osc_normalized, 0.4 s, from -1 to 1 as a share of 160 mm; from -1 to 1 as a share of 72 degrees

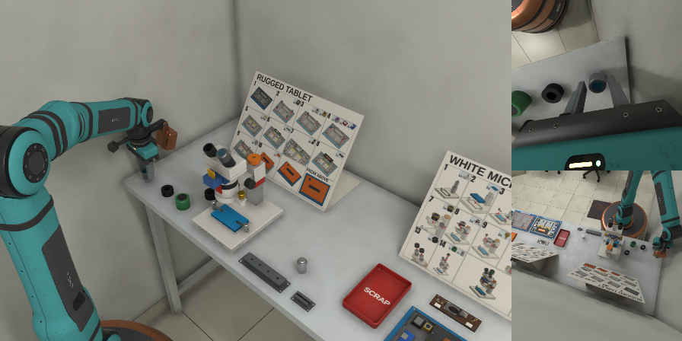R 466 368 41, -1 6 -100, -6 100 6, 40. Base. Camera 28 -745 934, 49 61 -62, 77 -64 -3

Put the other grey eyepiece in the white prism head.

[-0.001, 0.003, -0.008, -0.008, 0.000, 0.000, 0.39, 0.000, 0.000, 0.000]
